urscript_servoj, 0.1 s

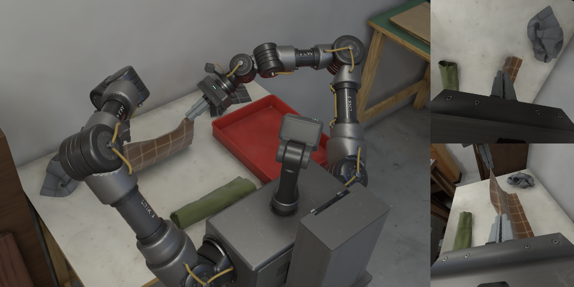R joints 127 41 -108 113 -20 26 -74, 494 -45 182, 10 85 -52, 99 -9 4, 2. L joints 150 20 -126 97 -73 48 67, 499 212 181, 8 0 -100, 100 -2 8, 2. Torso joints 455. Base. Camera -474 658 1212, 56 -46 -69, -61 -79 3
servoj([2.2221, 0.7148, -1.8807, 1.9792, -0.3484, 0.4470, -1.2934]) # right
rq_move(250) # right
servoj([2.6106, 0.3515, -2.1952, 1.6855, -1.2673, 0.8463, 1.1615]) # left
rq_move(251) # left
set_torso([0.455])
set_base([0.000, 0.000, 0.0000])

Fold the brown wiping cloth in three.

servoj([2.2185, 0.7114, -1.8817, 1.9692, -0.3479, 0.4524, -1.2979]) # right
rq_move(254) # right
servoj([2.6046, 0.3477, -2.1993, 1.6762, -1.2665, 0.8456, 1.1553]) # left
rq_move(252) # left
set_base([0.000, 0.000, -0.0003])
